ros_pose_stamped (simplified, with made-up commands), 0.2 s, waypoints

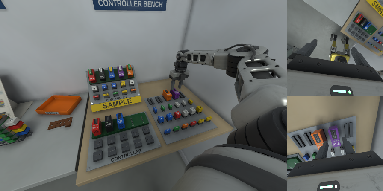R 452 -568 88, 0 0 -100, -31 -95 0, 46. L 364 174 472, 0 0 -100, 0 -100 0, 110. Base. Head -36 38. Camera 110 -50 475, 64 -46 -62, -58 -81 0
right_pose: {position: {x: 0.4517, y: -0.5681, z: 0.0876}, orientation: {x: 0.988, y: -0.157, z: 0.000, w: 0.001}}
right_gripper: {position: 0.0462}
left_pose: {position: {x: 0.3644, y: 0.1740, z: 0.4718}, orientation: {x: -1.000, y: 0.000, z: 0.000, w: 0.000}}
left_gripper: {position: 0.1100}
base: {forward: 0.0000, left: 0.0000, turn_left: 0.000}
head: {pan: -0.623, tilt: 0.671}

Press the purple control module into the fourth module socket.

right_pose: {position: {x: 0.4517, y: -0.5680, z: 0.0671}, orientation: {x: 0.988, y: -0.157, z: -0.001, w: 0.001}}
base: {forward: -0.0002, left: 0.0000, turn_left: 0.000}
